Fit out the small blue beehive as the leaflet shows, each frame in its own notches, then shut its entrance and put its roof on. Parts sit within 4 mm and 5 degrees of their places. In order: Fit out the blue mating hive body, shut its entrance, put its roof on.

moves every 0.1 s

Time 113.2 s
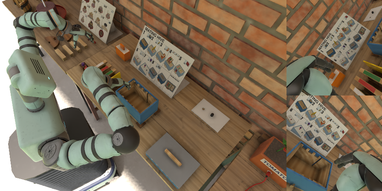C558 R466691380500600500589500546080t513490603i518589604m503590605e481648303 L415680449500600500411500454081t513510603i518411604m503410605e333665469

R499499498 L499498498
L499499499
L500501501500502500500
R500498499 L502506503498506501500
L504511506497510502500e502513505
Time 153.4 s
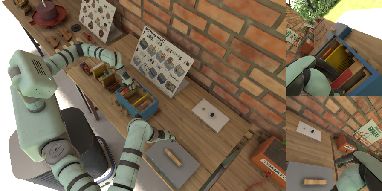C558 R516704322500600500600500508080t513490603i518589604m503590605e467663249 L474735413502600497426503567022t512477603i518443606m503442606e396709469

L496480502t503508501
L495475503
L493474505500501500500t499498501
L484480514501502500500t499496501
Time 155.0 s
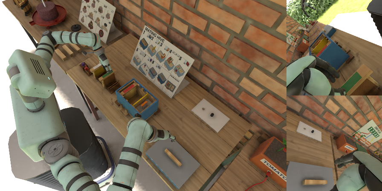C558 R516704323500600500600500508080t513490603i518589604m503590605e467663249 L437732446500600500432500573023t513478605i518443606m503443605e353697479

L499499499
hold
hold
L499508499t500503500i500497500m500497500
L499517498500501500500
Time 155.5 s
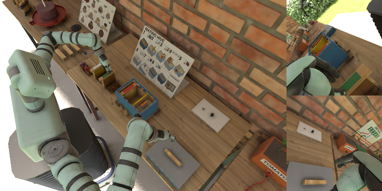C558 R516704323500600500600500508080t513490603i518589604m503590605e467663249 L437733446500600500432500573024t512479605i518442606m503442605e353698479

L499518498m500498500
L499516499
L499510499
hold
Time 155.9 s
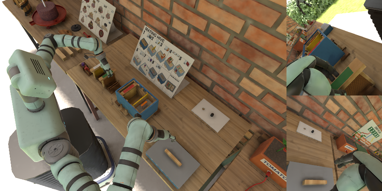C558 R516704323500600500600500508080t513490603i518589604m503590605e467663249 L437741445500600500432500574028t512481605i518440606m503440605e353702478

hold
hold
Lt500495501i500504501m500504501
Lt500494500i501504500m500504500
Lt501493500i501504500m500505500
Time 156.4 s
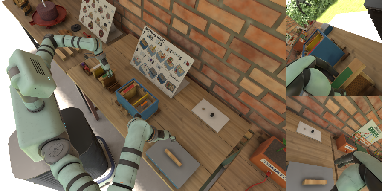C558 R516704323500600500600500508080t513490603i518589604m503590605e467663249 L437741445500600500432500574022t512478605i518442606m503443606e353702478

Lt501491499i500505499m500506499
Lt501490499m500506499
Lt501488498i499504500m500506498
Lt500488497
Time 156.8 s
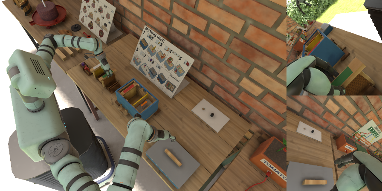C558 R516704323500600500600500508080t513490603i518589604m503590605e467663249 L437741445500600500432500574018t513475606i519444606m503444606e353702478

Lt499487497
Lm500506498
hold
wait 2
L499489500
